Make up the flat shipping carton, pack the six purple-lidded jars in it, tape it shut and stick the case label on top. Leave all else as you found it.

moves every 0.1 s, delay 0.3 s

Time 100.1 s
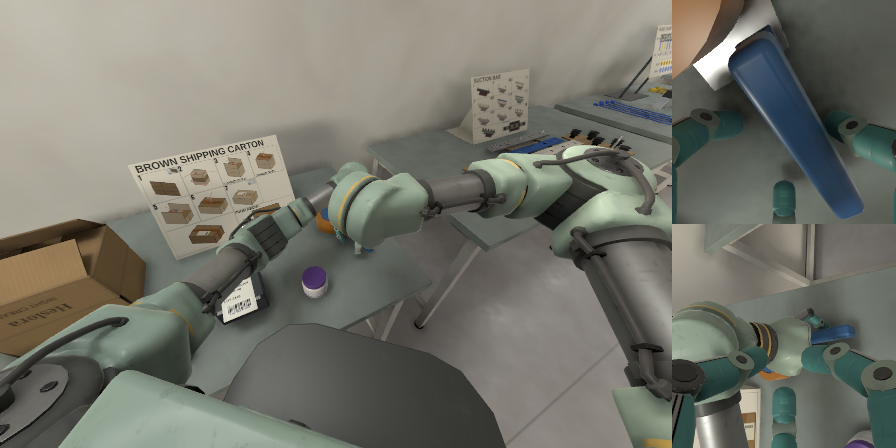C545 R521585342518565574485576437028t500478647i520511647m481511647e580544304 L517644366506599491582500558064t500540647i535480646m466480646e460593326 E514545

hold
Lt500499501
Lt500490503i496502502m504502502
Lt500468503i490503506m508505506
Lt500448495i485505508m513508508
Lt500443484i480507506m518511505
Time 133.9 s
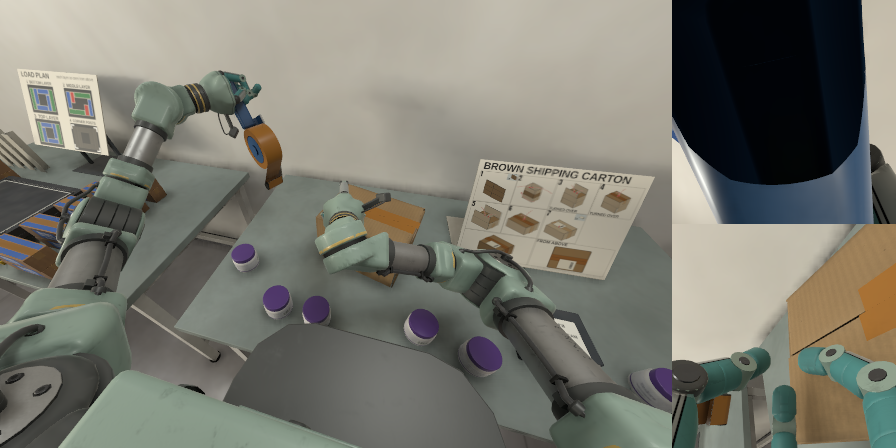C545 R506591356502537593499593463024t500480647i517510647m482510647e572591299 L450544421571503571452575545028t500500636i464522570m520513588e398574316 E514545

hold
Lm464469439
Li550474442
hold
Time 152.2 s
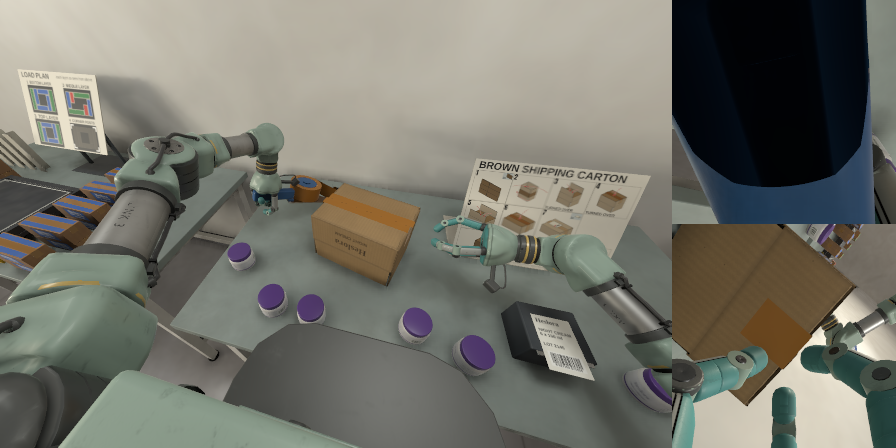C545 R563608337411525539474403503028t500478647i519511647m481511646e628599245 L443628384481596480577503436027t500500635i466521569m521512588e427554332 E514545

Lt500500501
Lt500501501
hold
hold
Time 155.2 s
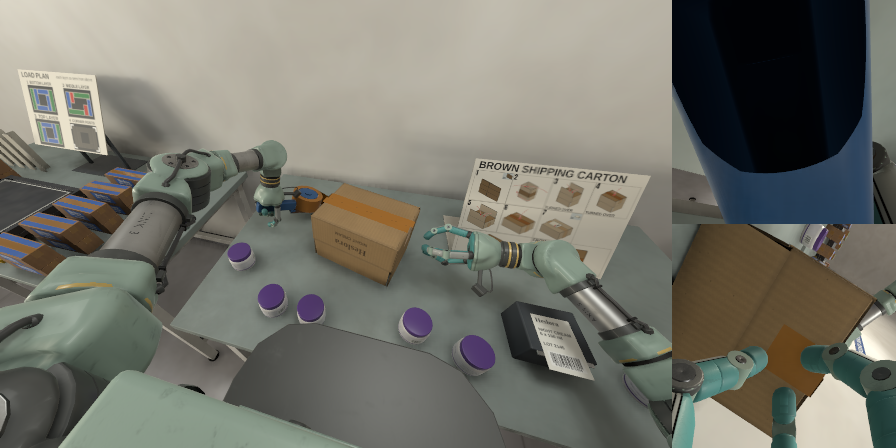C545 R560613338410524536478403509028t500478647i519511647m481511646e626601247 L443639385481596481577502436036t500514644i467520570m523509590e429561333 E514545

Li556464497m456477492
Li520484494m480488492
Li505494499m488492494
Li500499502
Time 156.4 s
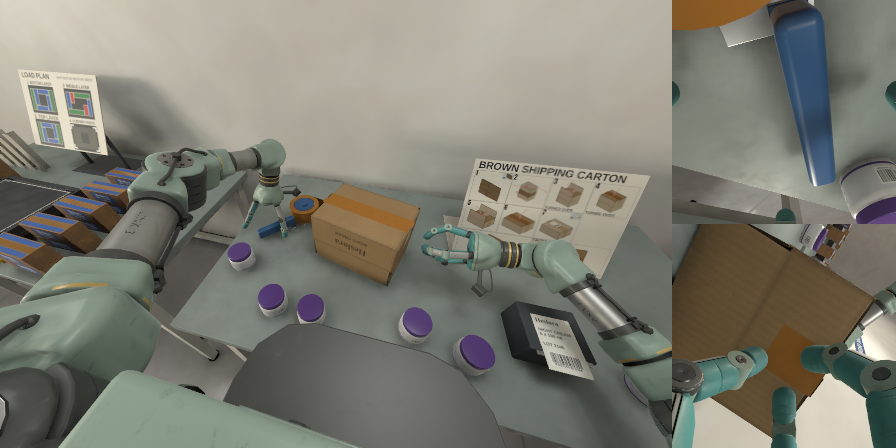C545 R560613338410524536478403509028t500478647i519511647m481511646e626601247 L443637385482597481577502436142t500583646i573459645m432463650e427560333 E514545

R490504506 L511475498496515488500t500494500i488507500m506503498
R487506508 L515488498495522482500t500495500i488507501m508504499
R488506507 L516493499495526479500t500494500i489506500m509505499
L516495498497529476500t500493500i489506500m510506500
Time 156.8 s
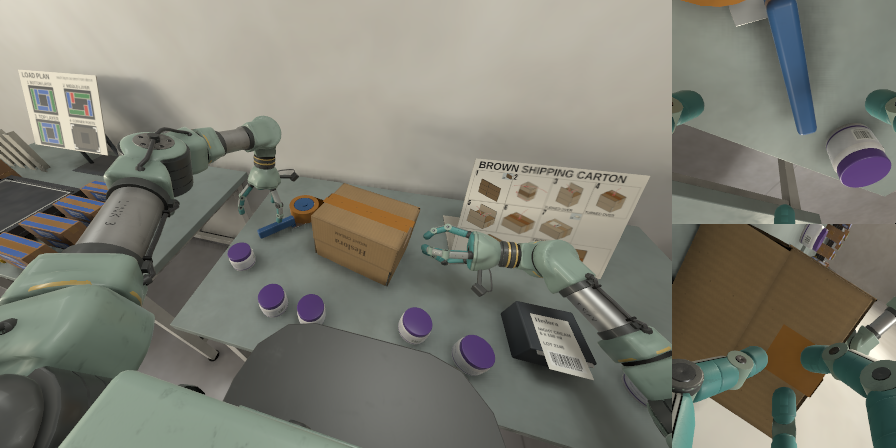C545 R560613338410524536478403509028t500478647i519511647m481511646e626602248 L444621385483597482576501435119t500568647i557467646m440466648e424551332 E514545

L516495498498530475500t500492500i490506500m511506500
R498499499 L515495497500531474500t500492500i490506500m511506500e496510498
L515496497502531474500t500492500i491505500m511506500
L513496498504530474500t500492500i496503500m510506500
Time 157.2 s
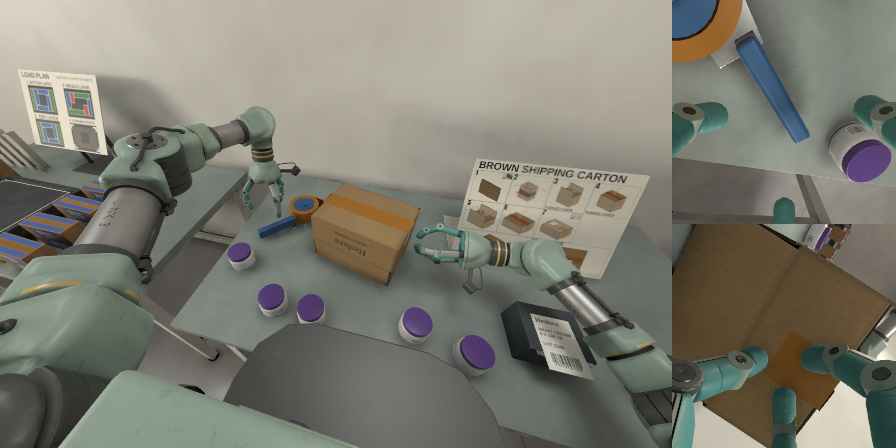C545 R557616341410524536478403509028t500478647i519511647m481511646e624603250 L449618385498598479556484419095t500560647i543475647m450472646e423552332 E514545

L513497498505530474500t500491500i497502500m505503500
L512497498507529473500t500488500m504502500
L512497498508529473500t500495500i498501500m502501500
L512497498510529473500t500492499i488507497m513507497
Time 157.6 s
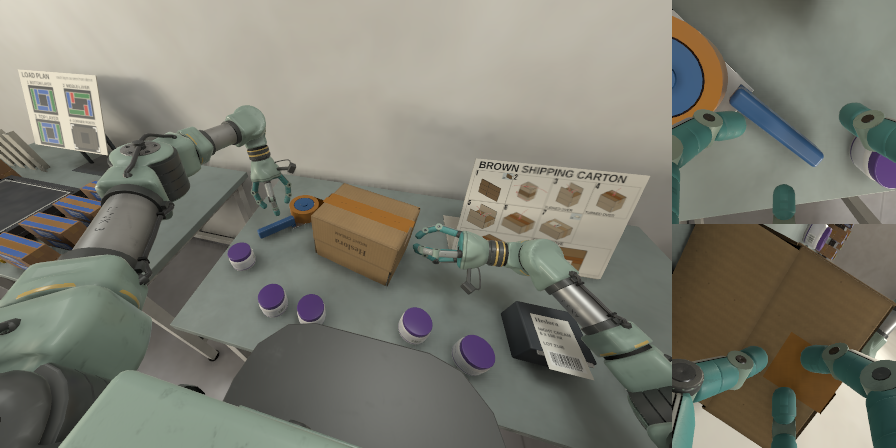C545 R556616341410524536478403509028t500478647i519511647m481511646e623604250 L454617384517596477521474406070t500550647i533481647m463479647e421555331 E514545

L512497498512528473500t500496500i499500500m502501500
L512497497514527473500t500491498i492504497m509505497e500523499
L512497497515526473500t500499500i505497501m496498501e502526497
L511497497517525473500i505497501e503527498
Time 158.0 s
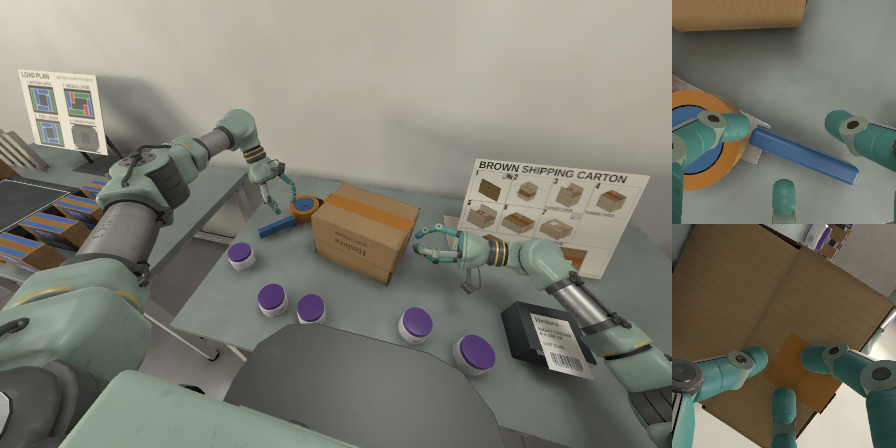C545 R556616341410524536478403509028t500478647i519511647m481511646e624604250 L458617384536590476484480403056t500540647i529484646m469482646e419560330 E514545

L512498497518524473500e506528498
L512498497519523474500e507525498
L512499497521522474500e507524499
L513498497522521474500e509524497
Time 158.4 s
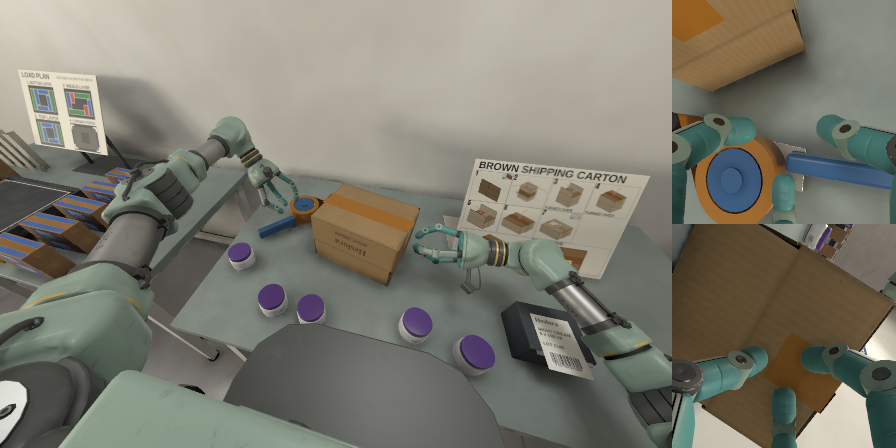C545 R556616341410524536478403509028t500478647i519511647m481511646e623604250 L463616384554581475455503411051t500535646i528484646m471483646e417567329 E514545

L513498497523520473500e511523497
L513498497524518473500e511523497
L514498497525517474500e513523497
L514498496527515474500e511525496
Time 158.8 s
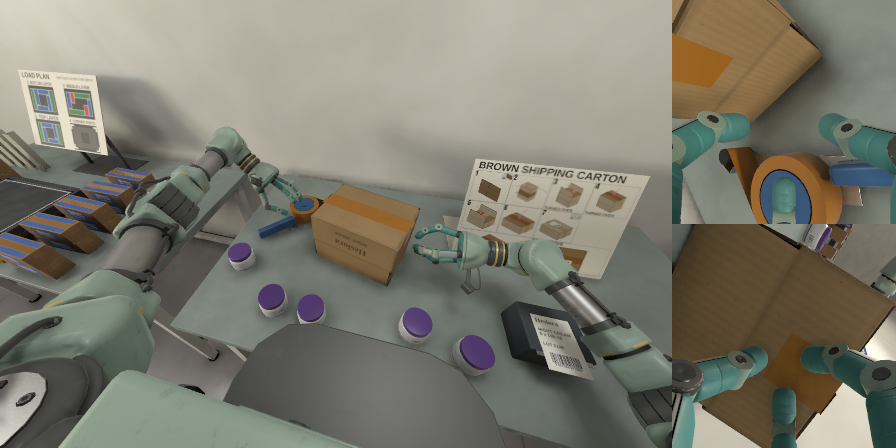C545 R556616341410524536478403509028t500478647i519511647m481511646e623604250 L467616384571567476440539430055t500536646i531482646m469482646e418577327 E514545

L516498496528514474500
L516499496529512474500
L518499496530511475500
L519499495530510475500e518524495
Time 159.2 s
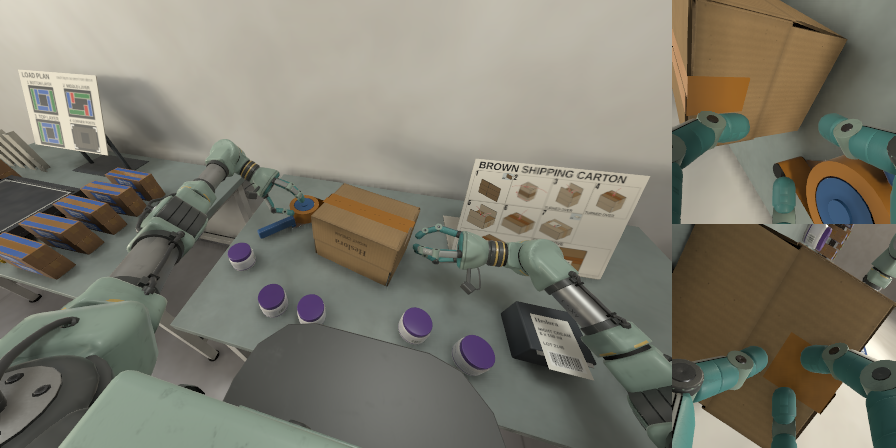C545 R556616341410524536478403509028t500478647i519511647m481511646e623604250 L471615383582553477443567452055t500536646i531482646m469482646e420582326 E514545

L522500494528508477500
L527502492522505482500
L527504491515503488500
L520503492
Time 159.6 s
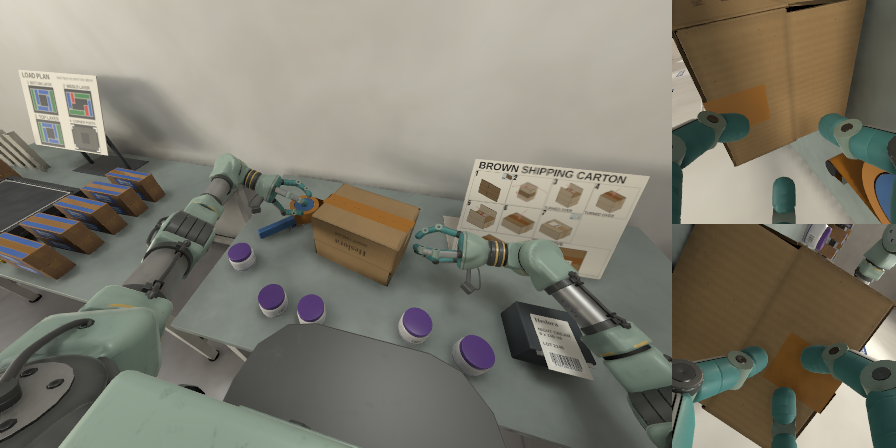C545 R556616341410524536478403509028t500478647i519511647m481511646e623604250 L477615383591536480460590483055t500536646i531482646m469482646e423590324 E514545

L511501495504500497500
hold
hold
L500498498
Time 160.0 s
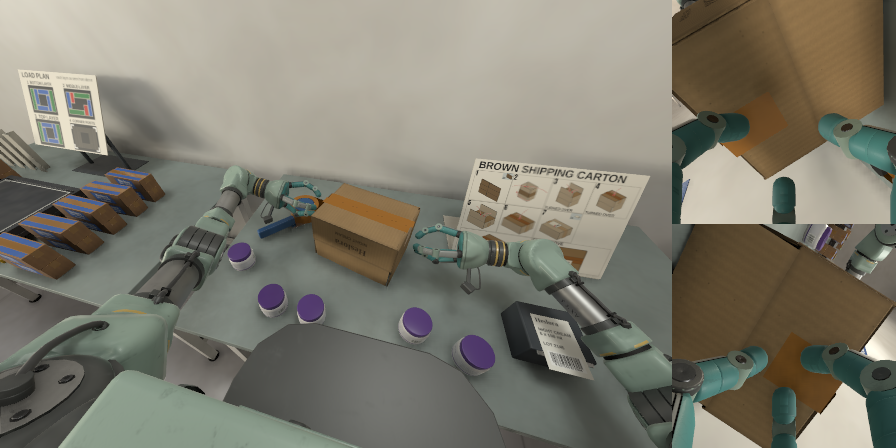C545 R556616341410524536478403509028t500478647i519511647m481511646e623604250 L484615381595525481476597503055t500536646i531482646m469482646e427598321 E514545

hold
hold
hold
R496498502 L504498497
R492498505 L509499495500501500500
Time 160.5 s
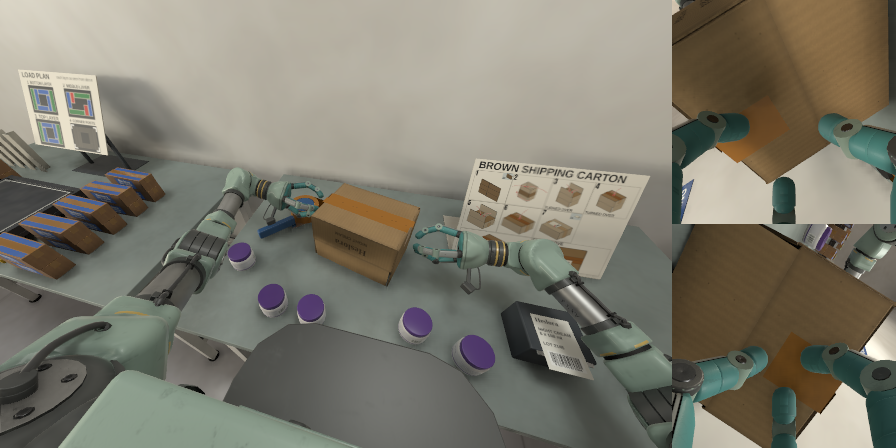C545 R556616341410524536478403509028t500478647i519511647m481511646e623604250 L485616381595524482476597504055t500536646i531482646m469482646e427599320 E514545

R489499507 L512499494
R489499507 L512499493
R491499505 L510498494
R493498504 L508497494
R495493502 L505492493500500499500
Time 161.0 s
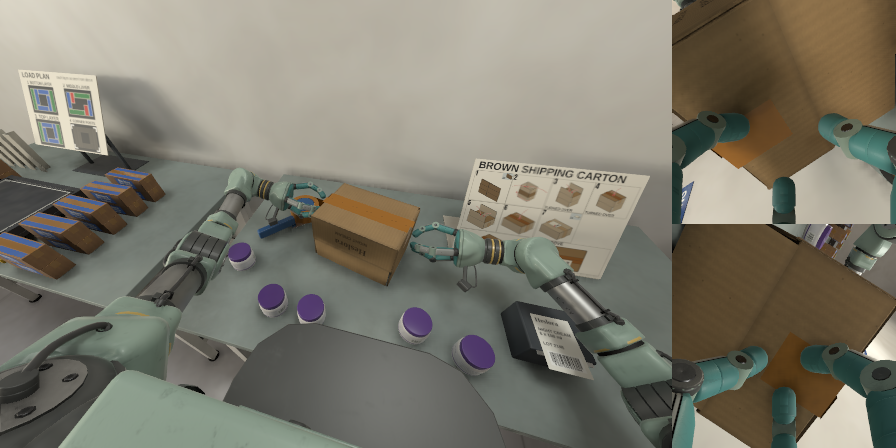C545 R554616343410524536478403509028t500478647i519511647m481511646e622604252 L488616380595524481476597504055t500536646i531482646m469482646e428600320 E514545

R497488502501499502500 L504487491500501498500
R500481503502497505500m498502502 L504480484499502494500i504497502
R504475505504494508500m497505503 L503476476498503491500
R506473505504492511500m495506504 L505474467498504488500i506495503
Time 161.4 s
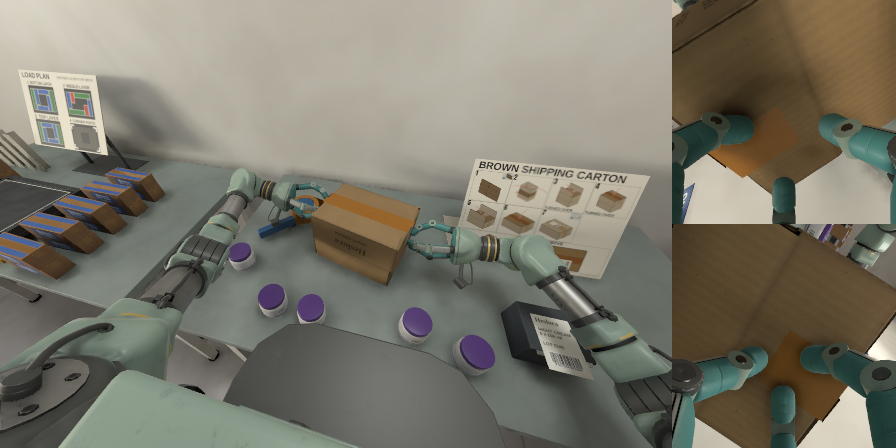C545 R553615344410524536478403509026t500478647i519511647m483508645e621604253 L490615378595524481477597504053t500536646i528485645m469482646e428602319 E514545

R506474505504491512500m495507504e483505520 L506475463497504488500i507494503
R505478501500492512500m494508504e483507516 L508479462493503490500i508493503
R504482497496494512500m494509504e484509512 L509482465490503493500i509493503
R501488496494496508500m494509504e489507508 L509488473491502496500i508493503
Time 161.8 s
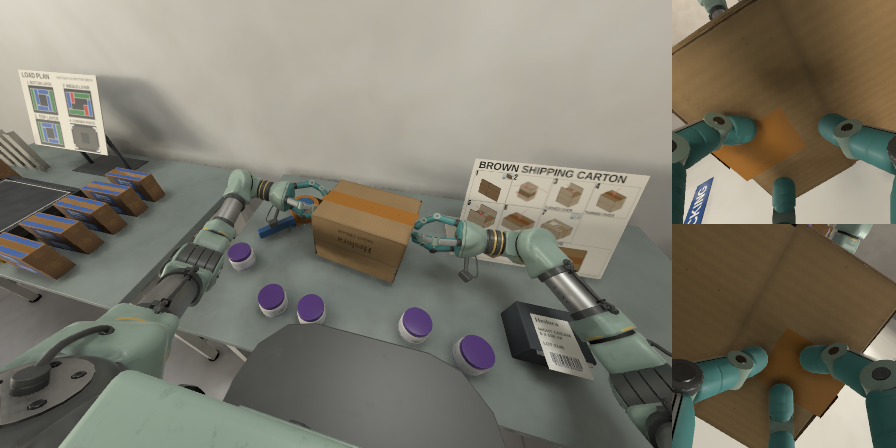C545 R555608346406514531486401505025t500478647i519510646m483507645e620604257 L490608371596514477487599503052t500536646i527485645m469482646e423607314 E514545

R498493496i502501501m495509504e493504506 L507493483494501498500i507494503
R496496498498498502500 Li504495503
Ri504501502 Li502496502
R494498499i505500502 Li501497502
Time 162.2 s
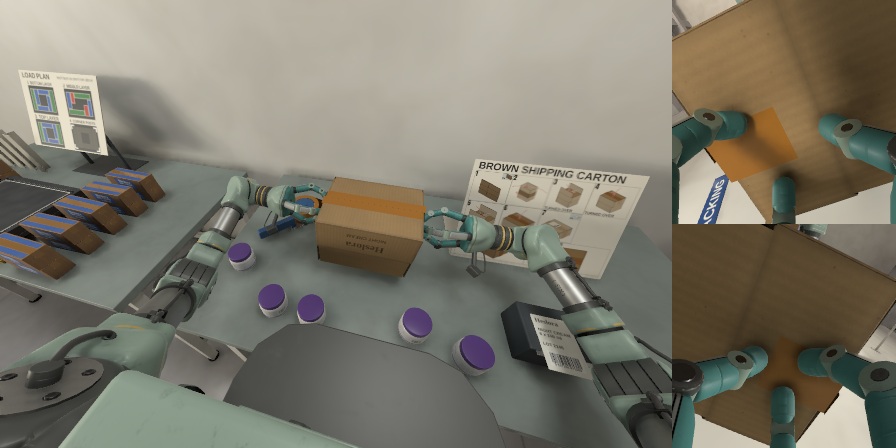C545 R558604345404506527496400508026t500478647i516511646m481510646e617606259 L491603363596506474493600495057t500536646i534481646m470482646e421611310 E514545

Rm496507502 Li500498501m497500501
Ri505500502 Li499499501m496500502
R493498498499499501500i506500502 L505499497499500501500
R493499498493499504500m497506502e491507504 L506499497491500500500i499499501
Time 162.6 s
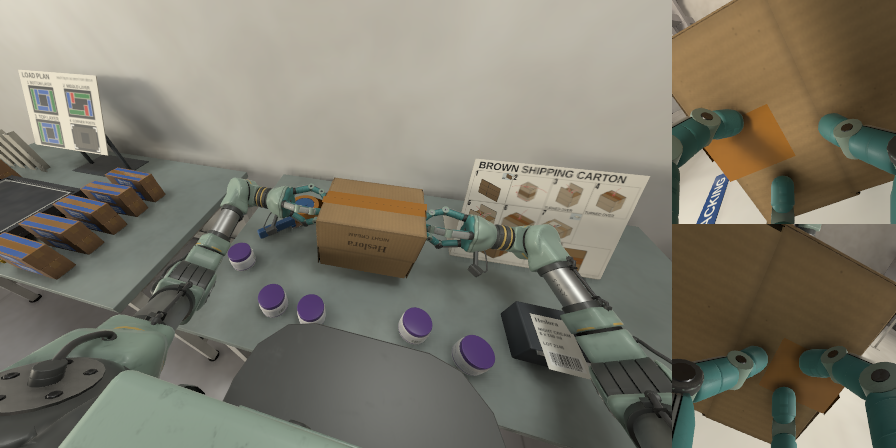C545 R558603345404505526497400509027t500478647i517511646m480511647e617606259 L491603362596504474494600494057t500536646i535480648m471482646e420612309 E514545

R493499498485500509500i507500502e487512504 L507500496482499500500i499499500m497499501
R493498498476500511500e483515504 L507499496472499503500i499499500m497499501
R494497498468500512500e486512504 L507497496465499506500
R494497497461500512500e489509504 L506497495460500510500i499498501
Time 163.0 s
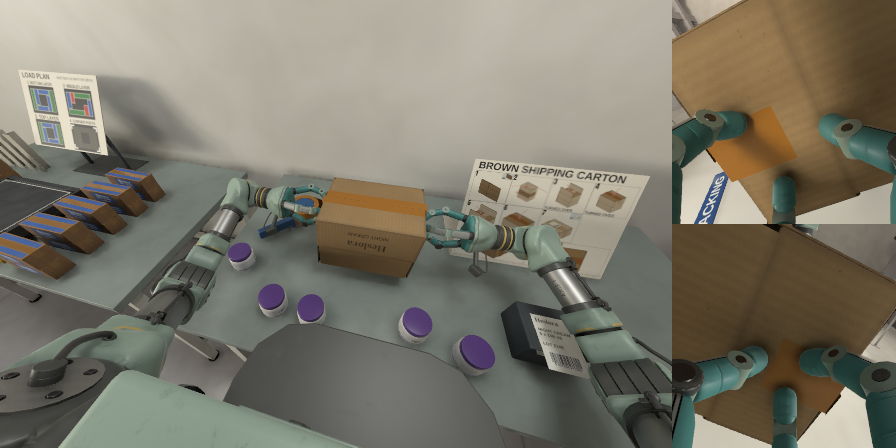C545 R558603345404504526499401512027t500478647i517511646m481512647e616606259 L491603362597503474494599490057t500536646i533481648m469482646e420612309 E514545

R494499497455499513500i506499502m496504502e492506503 L506498495455501512500e495495503
R494500497450499513500i507499502e495503503 L506500495450501513500i499499501e498497502
R494501497447499514500e496502503 L506502495447500514500t500500501e501499501
R494501497444499515500m495503502e495503502 L506502495443500515500e502501500
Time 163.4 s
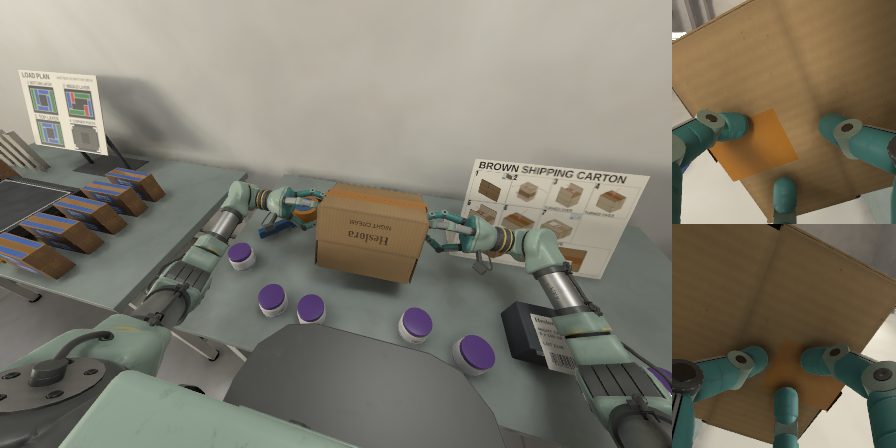C545 R558603344404500527512411543028t500478647i518512646m482513647e613610258 L491603361597500475489589456057t500536646i532482647m468482647e418611308 E514545

R494502496442499516500e497502502 L506503495441500516500m500499501e504502500
R494502496440500516500e496502502 L506503495439501516500e503501500
R494503497439500517500i505500502m495502502e496503502 L506503495438500516500t500501500e503502500
R495505497438500517500i505500503e496503502 L506506494438500516500i499499500e504503500
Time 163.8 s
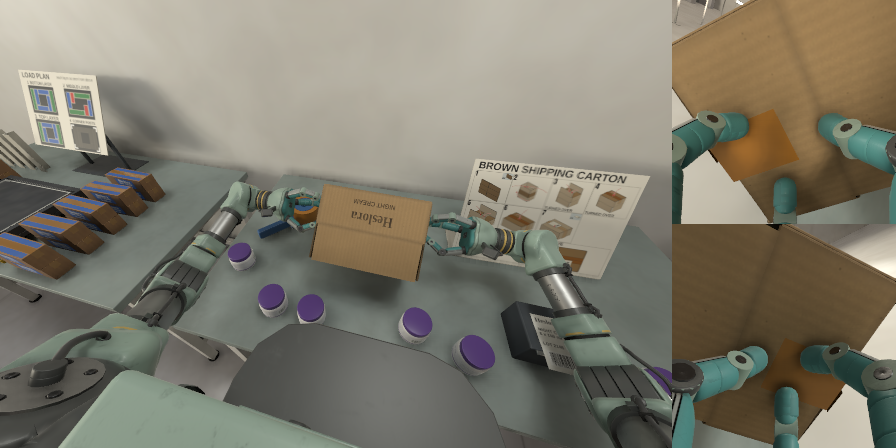C545 R558603344404500526522449583028t500478646i520511646m482513646e613611258 L492603361597500475478551417057t500536647i531482647m467482647e416610308 E514545

R495508497438500517500m494501503e495504502 L506509494438500516500m501499500e507505499
R495512497439499517500e493506502 L506512494439501516500e507505499
R494514497441499516500e491508502 L507514495441501516500e508505500
R494516498443499516500m495501502e490508503 L506516495443501515500e510507500
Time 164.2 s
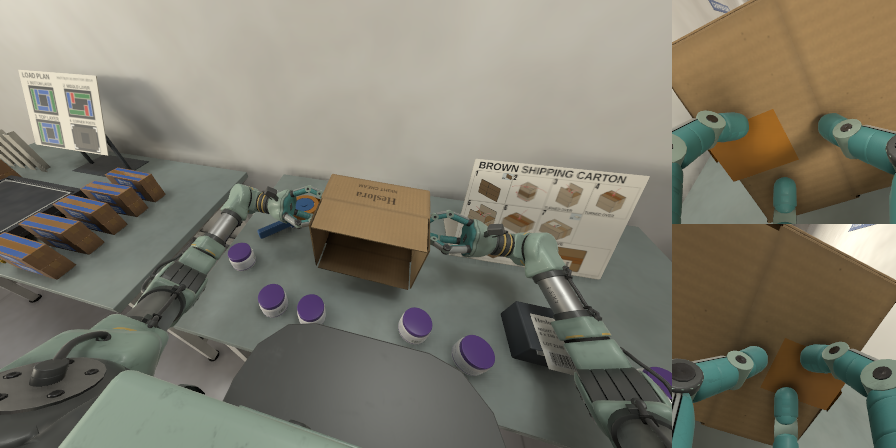C545 R558605343404501527526512596028t500478646i519510647m481513646e613612257 L492605360597500475475487404057t500536647i531482647m468482647e415611307 E514545

R494517498446500515500e491507502 L506518495445501515500m502499500e510506499
R494520498449500513500i506502502e491507502 L506522495449500515500e511507499
R495523498452501510500m495501502e493505502 L505525496454500516500e506503500
R496525498456502504500m495500502e499499502 L503527496460499520500e500498502
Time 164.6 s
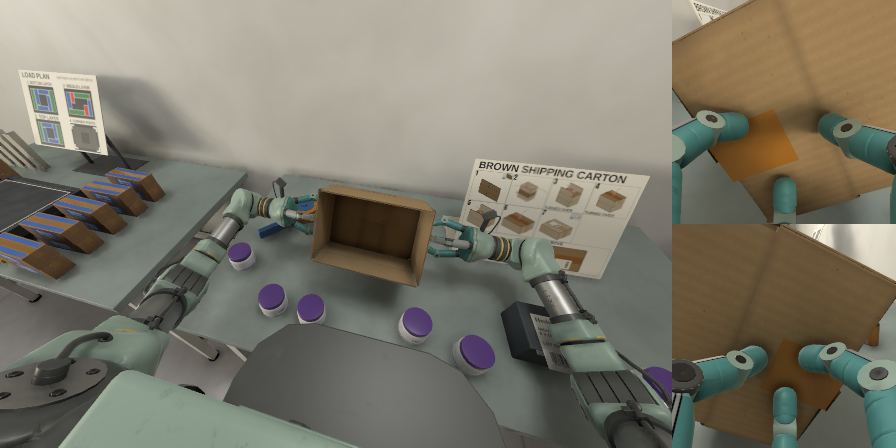C545 R559610342403501526520569570028t500478647i519510647m481512647e612613256 L492609360597500475482431430057t500536646i531482647m468482647e416612306 E514545

R497526498459503497500i505502501 L501528497466498524500t500501501e493491505
R498526498465504490500 L499528498474497528500m500501500
R499527498470504484500m498498501 L498529499482496530500i500501500
R499527498477504481500t500495502i497500499m500498500 L497529499490496529500i501501500
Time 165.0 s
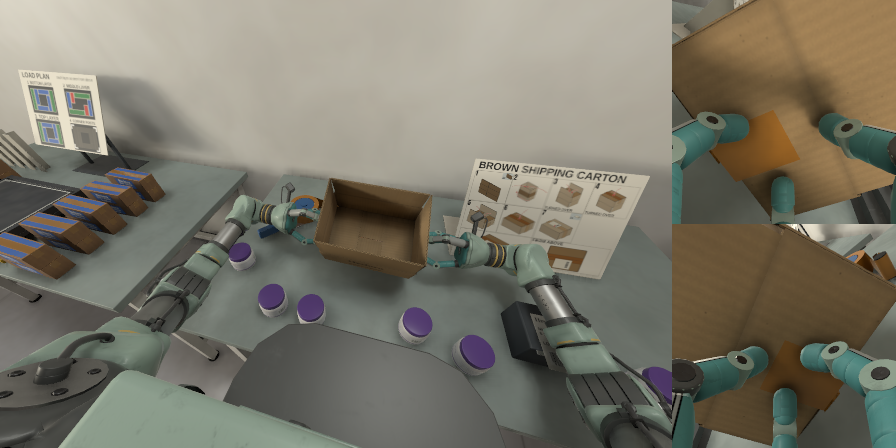C545 R559617342404506526513595527030t500479646i521511648m479513647e611614256 L492617359597504475496405470056t500536646i530481647m469481647e417614305 E514545

R500528499484503480500t500493503i496499498m502498499 L497528500497497527500t500504502
R500525499490502482500t500491504i496499498m504499498 L498526499500498522500
R499521499494501486500t500490504 L499522499502499517500t500506502
R499514499497501490500t500489505i499500500m503500499 L500516499t500507501
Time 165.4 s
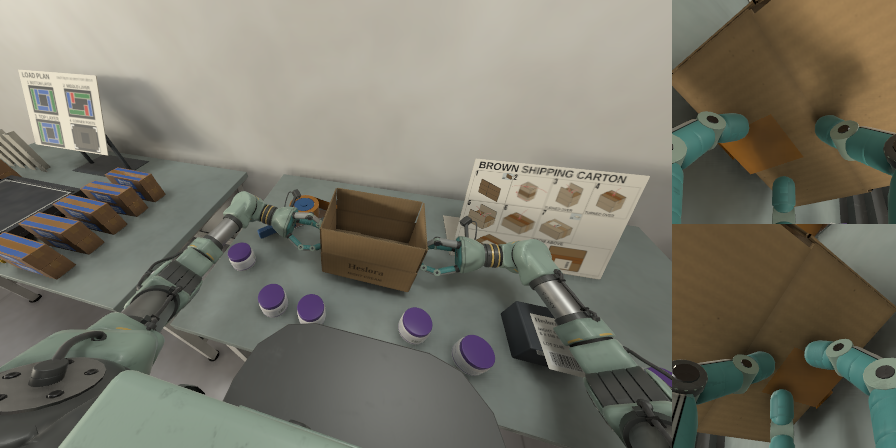C545 R559627342407528525528596496029t500484644i522512648m477512649e615610256 L490626359593527475525404490054t500533646i531482647m469482647e413610307 E514545

R499509498t500488505 L500509499
R500506498499500497500t500488505 L499507499t500506501
R501505498t500489504 L497505499
R507503497 L491503501t500503501
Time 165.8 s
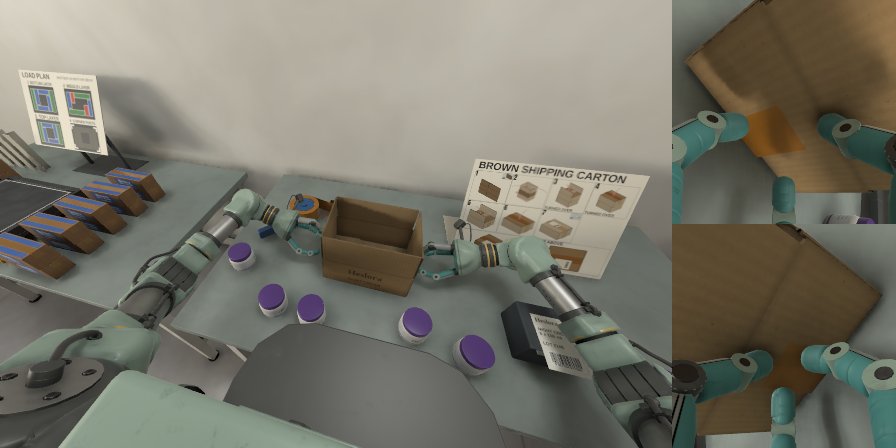C545 R561633342413543524541590489027t500481645i520511646m480511647e617607257 L489633360588542477540409489056t500536647i531482647m469482647e411607308 E514545

R513501495 L485500503t500501501
R513499495t500496501 L485499503t500499500
Rt500504499 Lt500496499
R505498497t500507497 Lt500496499
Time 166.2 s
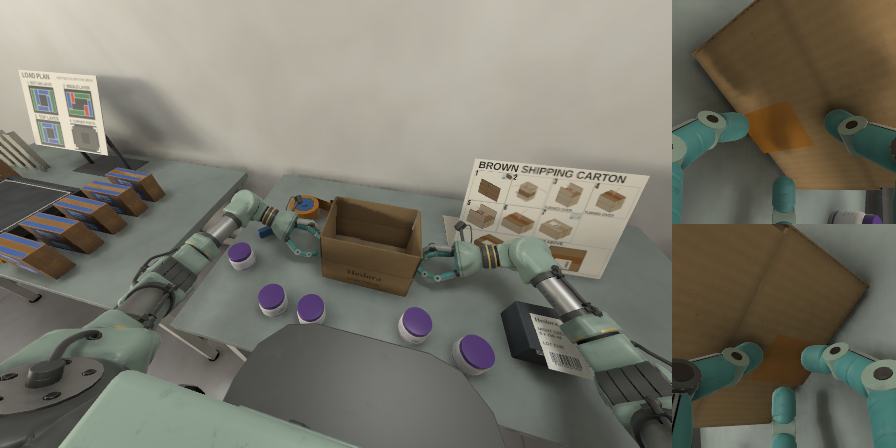C545 R562635341413544523542590489032t500472649i520511647m481511647e618606257 L488635360587543477541410489059t500541648i531482647m469482647e411607308 E514545

Rt500507498
hold
Rt500502499
R501497498 L499497499
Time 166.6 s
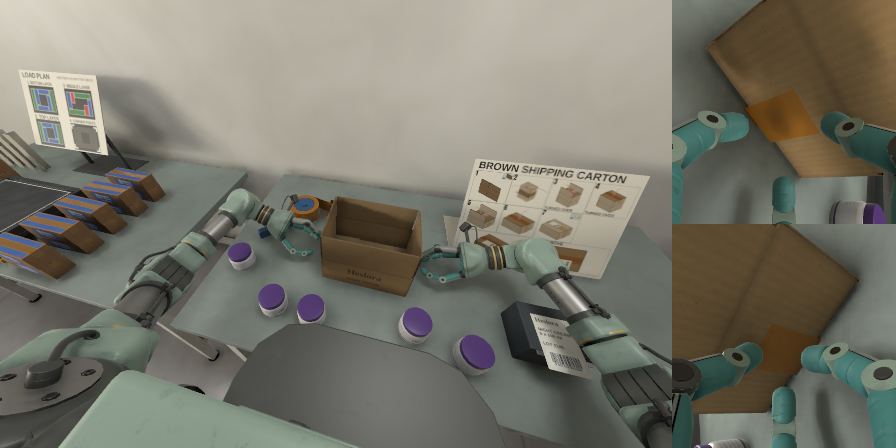C545 R565635340413544523543590489030t500475648i520511647m481511647e619606256 L484635361587543477542410489057t500537647i531482647m469482647e409606308 E514545

R506488497 L493488500
R512479496 L487478500501501500500t500503500i503498500m496498500
R512479496 L484472488502504501500t500512500i510494500m489494500
L485472473503508502500t500514500i512493500m487493500
L486472455505513503500
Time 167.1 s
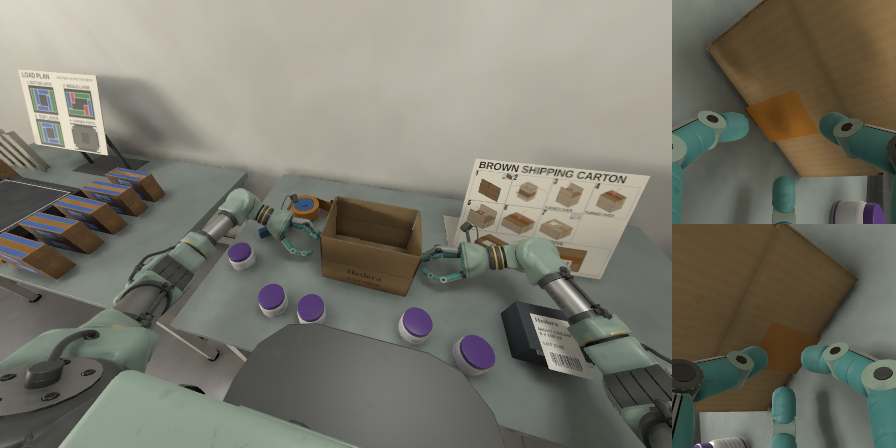C545 R566634340413544523543590489028t500478646i520511647m481511647e620605255 L484634361587543477542410489056t500536647i531482647m469482647e409606308 E514545

L486472444507518503500e471488486
L486470437510523504500e472485487
L486468434512527504500e474482490
L487467432514530505500e477478495
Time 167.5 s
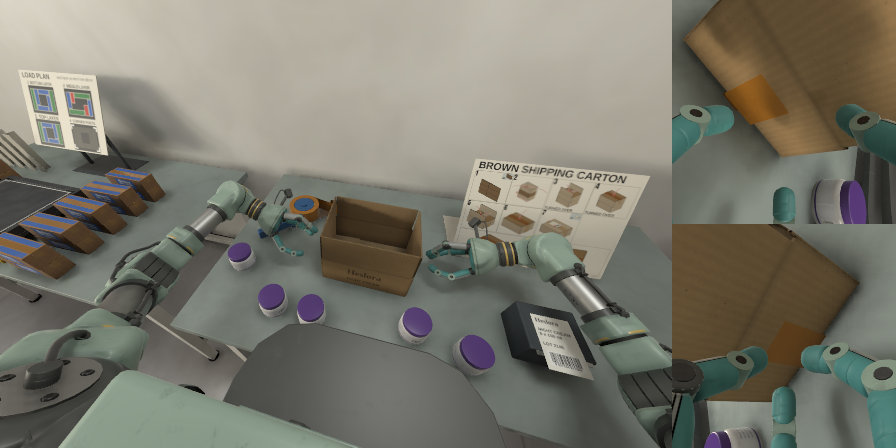C545 R569629339413544523543590489028t500478646i520511647m481511647e622602255 L479626356585546473543411484082t500550647i542475647m457476647e402602306 E514545

L490468431516532505500e482477499
L497469431518534505500e490478505
L505471431519535506500e500481512
L519474435521536506500
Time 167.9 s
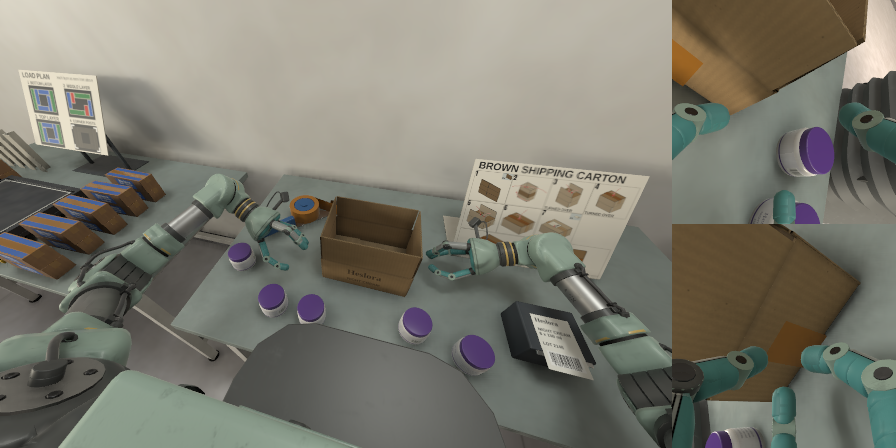C545 R569629339413544523543590489028t500478646i520511647m481511647e622602255 L475618336574553459540416463085t500551647i544475647m456475647e393597302 E514545

L532479441522535506500
L547486452523535505500
L557492463523534505500
L564498474524534505500
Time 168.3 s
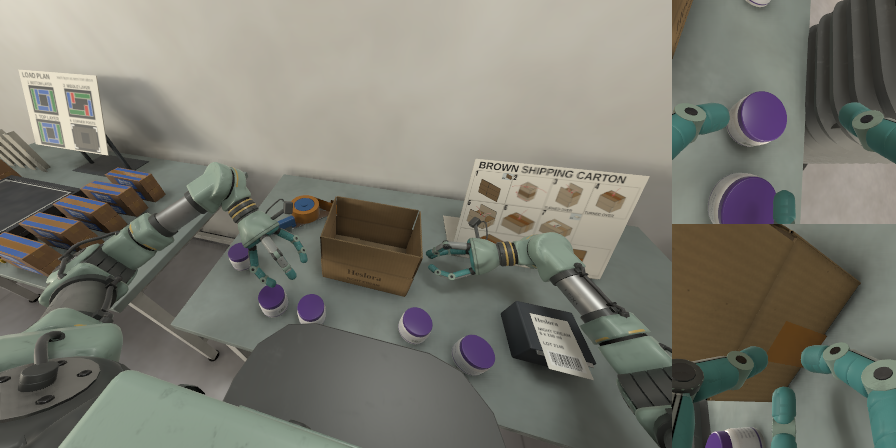C545 R569629339413544523543590489028t500478646i520511647m481511647e622602255 L475609316554567448527428436085t500551647i544475647m456475647e390590304 E514545

L568501482525533505500
L571504488525533505500
L573506491526532504500
L574508493526532504500
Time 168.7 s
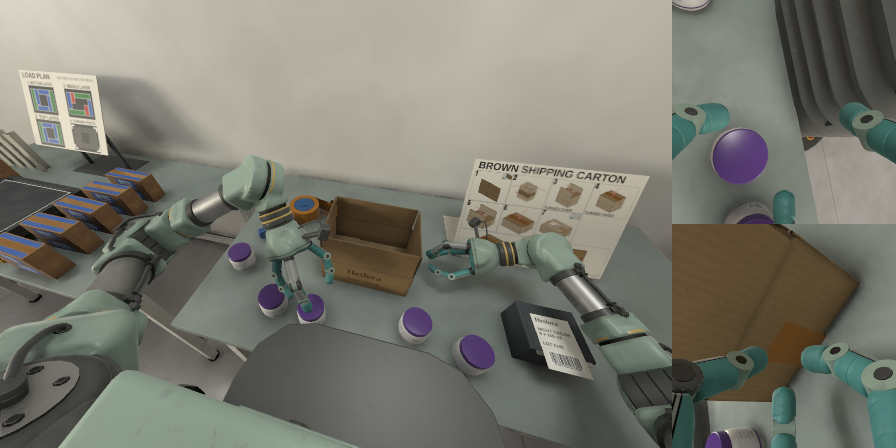C545 R569630339413544523543590489028t500478646i520511647m481511647e622602255 L489607303531581451503447415085t500551647i544475647m456475647e409588319 E514545

L574510494526531503500
L574512494524529503500
L574514495523526503500
L571518495520523502500e587498483
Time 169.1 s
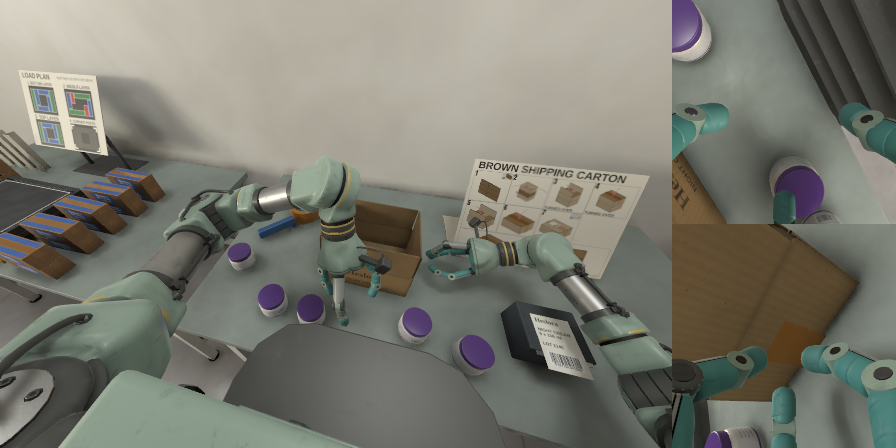C545 R568630339413544523543590489028t500478646i520511647m481511647e622602255 L510609300511594467474471408086t500551647i544475647m456475647e440581331 E514545

L566522495518519502500e576509477
L554527496513514501500e556523475
L540530497
L523523498
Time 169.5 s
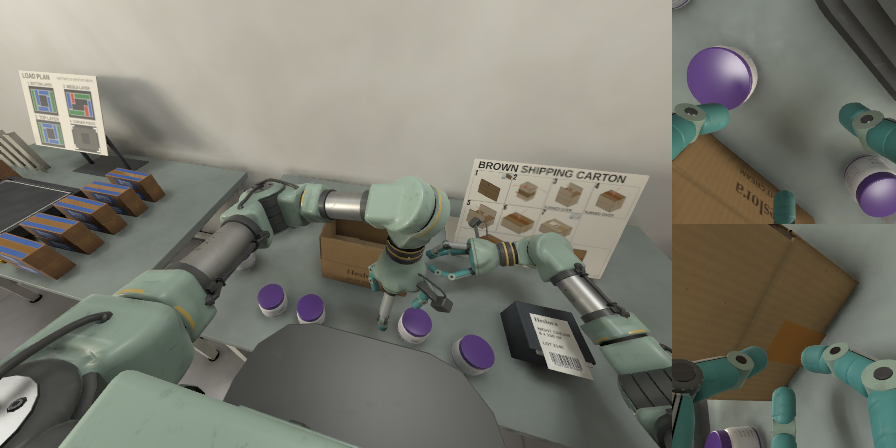C545 R568630339413544523543590489028t500478646i520511647m481511647e621602255 L535615299500600491446493416086t500551647i544475647m456475647e476576329 E514545

hold
hold
L500501499
R499498499
